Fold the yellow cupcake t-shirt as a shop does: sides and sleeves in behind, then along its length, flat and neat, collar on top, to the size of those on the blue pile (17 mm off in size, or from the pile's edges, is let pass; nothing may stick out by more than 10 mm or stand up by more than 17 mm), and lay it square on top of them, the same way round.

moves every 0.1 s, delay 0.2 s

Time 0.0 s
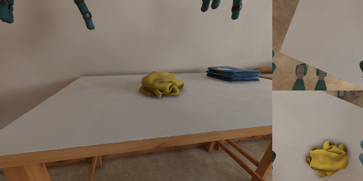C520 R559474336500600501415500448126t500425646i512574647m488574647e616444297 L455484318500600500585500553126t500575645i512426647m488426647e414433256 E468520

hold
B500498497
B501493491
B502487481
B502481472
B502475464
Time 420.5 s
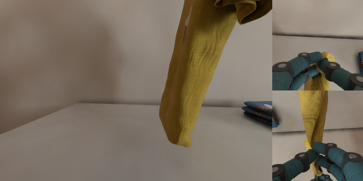C509 R533430297505583556401500510000t500491644i512501646m488503646e596413261 L537430337506581558599500490000t500508645i512499646m488497646e468415282 E506509

R499500500
hold
hold
L501500500
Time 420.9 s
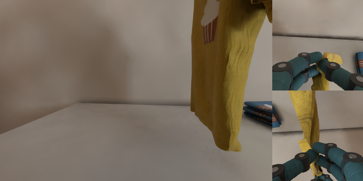C509 R536431296505583556401499510000t500491644i512501646m488503646e600415259 L540430336507581559599499490000t500508645i512499646m488497646e473415281 E506509

hold
B500496500
B500489500
B500483500
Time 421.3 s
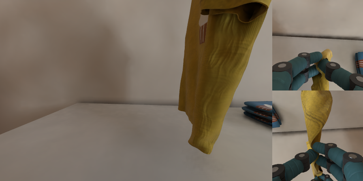C509 R536431296505583556401500510000t500491644i512501646m488503646e600415259 L540430336507581559599499490000t500508645i512499646m488497646e473415281 E506509

B500477500
B500472500
B500469499
B499467499
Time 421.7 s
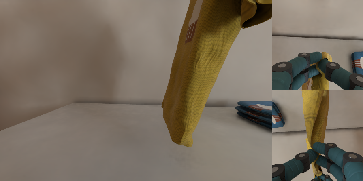C509 R536431296506583556401500510000t500491644i512501646m488503646e599415259 L540430336507581559599499490000t500508645i512499646m488497646e471415281 E506509

B499466500
B500465500
B500466500
B500469500
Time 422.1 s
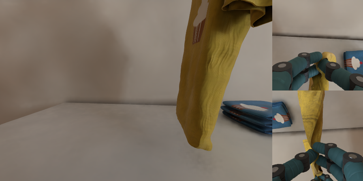C509 R536430296505583556401499510000t500491644i512501646m488503646e598415260 L540430336507581559599499490000t500508645i512499646m488497646e471415281 E506509

B500473500
B500478499
B500483499
B500489500
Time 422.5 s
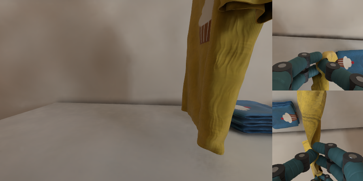C509 R536431296505583556401499510000t500491644i512501646m488503646e600415259 L540430336507581559599499490000t500508645i512499646m488497646e472415281 E506509

B500495500
hold
L498500500500500500500
hold
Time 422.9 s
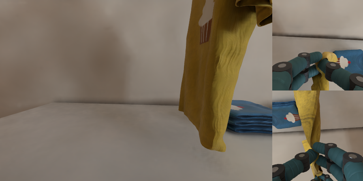C509 R536431296505583556401499510000t500491644i512501646m488503646e600415259 L540430336507581559599499490000t500508645i512499646m488497646e472415281 E506509

hold
hold
R494504501 L494503501
R487507501499500499500 L487507502499500499500
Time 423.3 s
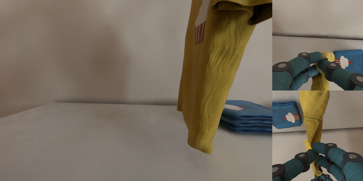C509 R536431296505583556401499510000t500491644i512501646m488503646e600415259 L540431336506581559599500490000t500508645i512499646m488497646e473415281 E506509

R483509502498500498500 L482509503498500498500
R482510502498500498500 L481510502498500498500
R481512502499500498500 L481511502
R480512502499500498500 L480512502498500498500
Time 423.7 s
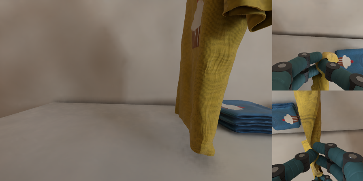C509 R530434297507584554401502510000t500491644i512501646m488503646e597414262 L535434337508582557599498490000t500508645i512499646m488497646e466415284 E506509

R478513503498500498500 L478513503
R476514503498500498500 L476514504498500498500
R475515503498500497500 L475515504497499498500
R475515503497500497500e475497509 L474515503497500497500
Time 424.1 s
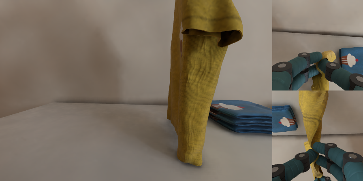C509 R520440298510585552401505510000t500491644i512501646m488503646e586413268 L524440338510583555599495490000t500508645i512499646m488497646e450418290 E506509

R474516502497500498500 L473516503497500497500
R473516502498500498500 L473516503497500497500
R472517503498500497500 L473517503497500497500
R472518503497500497500 L472518503497500497500
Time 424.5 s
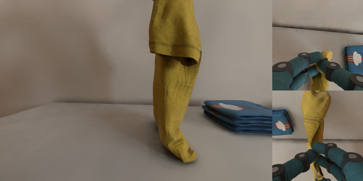C509 R510446299513586549401509510000t500491644i512501646m488503646e577413271 L514446339513584552599491490000t500508645i512499646m488497646e440421293 E506509

R472518503497500498500 L472519503497501498500
R473518503497501498500 L473518503497501498500
R474519503497501498500 L474518504496500498500
R475519503496500498500e472505504 L474519504496500498500
